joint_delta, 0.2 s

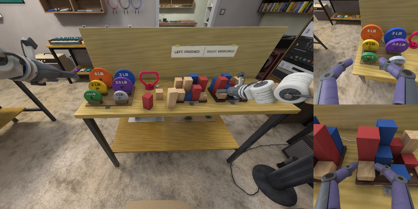R joints 114 52 -127 93 -21 -23 -148, 642 -382 68, 84 3 -55, 4 -100 0, 36, tips 0 -27 146, 0 26 146. L joints 150 49 -120 126 -74 -18 -98, 501 352 221, 79 14 -59, 18 -98 0, 60, tips 0 39 146, 0 -37 147. Torso joints 368. Base. Head 0 41. Camera 121 0 424, 75 0 -66, 0 -100 0

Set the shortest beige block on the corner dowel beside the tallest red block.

R500500500500500500500493t500504500i500496500 L500500500500500500500501t500500500i500500500 B500500500
